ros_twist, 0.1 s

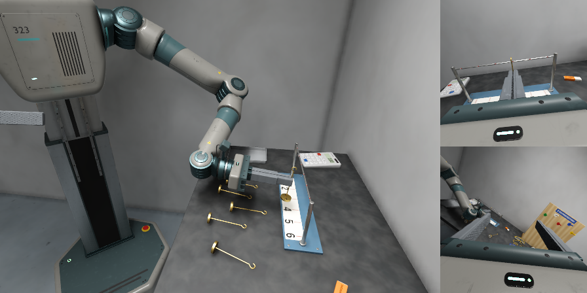R 549 -87 390, 46 88 -7, 83 -40 40, 128. L 669 479 114, 69 72 -9, 72 -69 2, 2. Camera 1058 -3 541, -74 47 -47, 54 84 0

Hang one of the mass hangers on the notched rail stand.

right_twist: {linear: {x: 0.000, y: 0.000, z: 0.000}, angular: {x: 0.00, y: 0.00, z: 0.00}}
right_gripper: {position: 0.128}
left_twist: {linear: {x: 0.011, y: 0.004, z: 0.003}, angular: {x: 0.00, y: 0.00, z: 0.00}}
left_gripper: {position: 0.000}
